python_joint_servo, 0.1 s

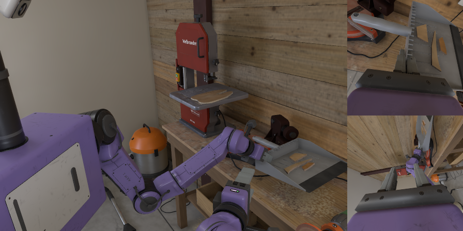R joints 84 14 80 92 82 -13 98, 481 233 298, 17 99 -1, -1 -1 -100, 46. L joints 13 12 -146 101 -29 78 -5, 527 622 148, 56 57 -60, 76 -64 10, 7. Torso joints 791. Camera 518 -371 714, -31 88 -37, 95 30 -7
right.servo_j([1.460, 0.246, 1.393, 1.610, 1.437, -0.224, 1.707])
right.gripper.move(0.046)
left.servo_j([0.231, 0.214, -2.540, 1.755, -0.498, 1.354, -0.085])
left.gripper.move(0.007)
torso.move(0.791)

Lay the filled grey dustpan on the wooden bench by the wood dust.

right.servo_j([1.459, 0.247, 1.394, 1.612, 1.438, -0.223, 1.705])
left.servo_j([0.296, 0.038, -2.434, 1.648, -0.576, 1.128, -0.085])
left.gripper.move(0.000)
